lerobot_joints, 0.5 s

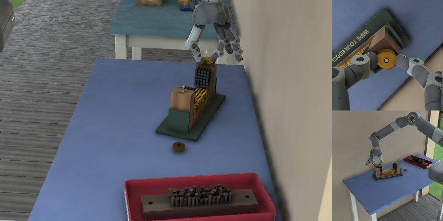R joints -3 58 22 70 -41 66 -12, 723 177 149, 0 0 -100, 93 37 0, 26, tips 0 -28 176, 30 103 174, 0 22 177, -30 96 176. Torso joints 851. Camera 414 -1291 729, 11 88 -46, 99 -11 4
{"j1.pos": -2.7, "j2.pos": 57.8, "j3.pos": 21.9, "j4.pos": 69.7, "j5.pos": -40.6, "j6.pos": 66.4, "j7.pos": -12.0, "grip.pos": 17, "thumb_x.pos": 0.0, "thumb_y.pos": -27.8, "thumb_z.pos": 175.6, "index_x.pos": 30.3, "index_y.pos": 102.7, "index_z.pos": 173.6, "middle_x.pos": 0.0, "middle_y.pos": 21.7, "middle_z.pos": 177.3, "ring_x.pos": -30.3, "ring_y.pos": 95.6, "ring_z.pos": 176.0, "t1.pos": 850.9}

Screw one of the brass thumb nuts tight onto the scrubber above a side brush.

{"j1.pos": -8.3, "j2.pos": 56.0, "j3.pos": 11.8, "j4.pos": 70.2, "j5.pos": -29.5, "j6.pos": 64.1, "j7.pos": 43.8, "grip.pos": 7, "thumb_x.pos": 0.0, "thumb_y.pos": -13.3, "thumb_z.pos": 170.8, "index_x.pos": 30.3, "index_y.pos": 108.6, "index_z.pos": 169.3, "middle_x.pos": 0.0, "middle_y.pos": 1.0, "middle_z.pos": 169.4, "ring_x.pos": -30.3, "ring_y.pos": 94.3, "ring_z.pos": 175.8, "t1.pos": 851.1}
